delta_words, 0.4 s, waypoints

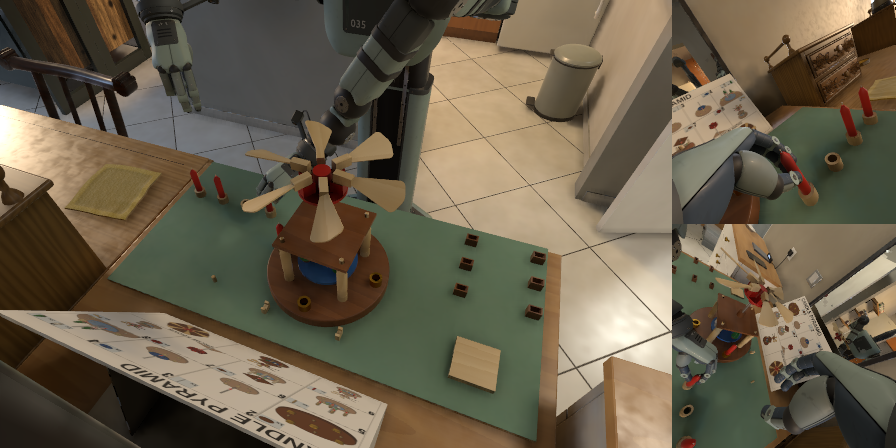R -246 353 591, -1 100 -2, 26 -2 -97, 29, tips 12 19 104, 20 60 105, 5 60 105, -9 33 55. L -152 579 589, -46 89 7, 58 24 78, 7, tips 13 -30 104, 20 -51 105, 5 -48 105, -8 -34 52. Base. Camera 646, -2 75 66, 100 2 0

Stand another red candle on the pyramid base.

R left 10 down 73 away 20 tipnear 10 ccw 15 tipleft 5 close 1t500500500i500500500m500498500r500500500 L right 40 up 54 near 4 tipaway 0 close 7t501485495i499507498m499507497r500500498 B500500500
